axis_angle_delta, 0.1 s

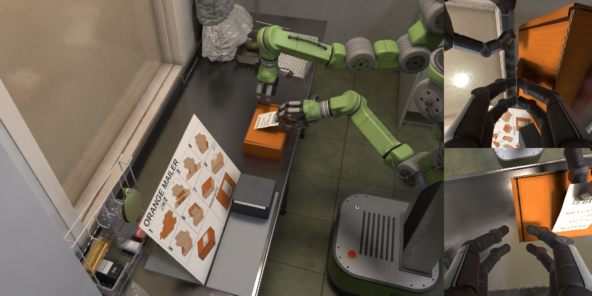R 590 -81 911, 3 0 -100, 11 99 0, 28, tips 18 -22 147, 18 22 147, -18 22 147, -18 -22 147. L 518 31 913, 93 12 -36, -37 3 -93, 0, tips 18 3 146, 18 -9 145, -18 -7 146, -18 5 145. Base. Camera 350 1110 1998, 23 -62 -75, -96 -29 -5

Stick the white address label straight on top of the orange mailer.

right position: 0.5 3.2 -0.3; rotation: -0.99 0.08 -0.09 0.1; gripper: 2.8; thumb: 0.0 0.0 0.1; index: 0.0 0.0 0.0; middle: 0.0 0.0 0.0; ring: 0.0 0.0 0.0
left position: -0.2 0.1 -1.1; rotation: 0.04 0.99 -0.11 4.7; thumb: 0.0 -0.8 -0.4; index: 0.0 1.3 -0.7; middle: 0.0 1.3 -0.6; ring: 0.0 -0.9 -0.4
base: 0.0 0.0 0.0
